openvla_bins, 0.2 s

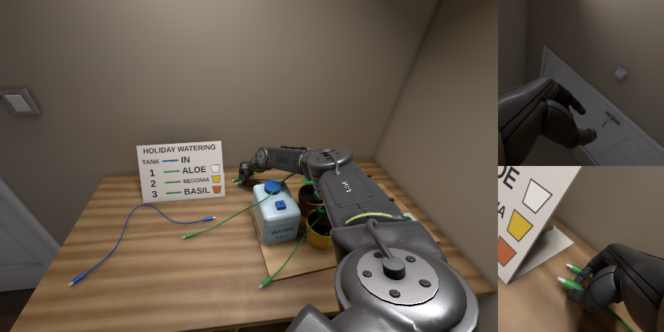R -28 60 900, -27 82 50, -38 -57 73, 3, tips 14 28 104, 14 49 105, 5 37 57, -8 34 51, -17 33 46. L -492 237 300, -58 5 81, 23 97 11, 14, tips 13 -21 105, 13 -58 105, 6 -37 62, -8 -33 55, -18 -34 49. Base. Head -46 37. Camera 623, 0 -79 -61

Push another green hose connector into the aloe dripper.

128 114 117 128 128 128 0 127 130 127 128 127 128 128 128 128 128 128 127 128 128 128 128 128 128 128 128 128 46 128 128 128 128 128 128 128 128 128 128 128 128 128 128 128 128 128 128 128 128
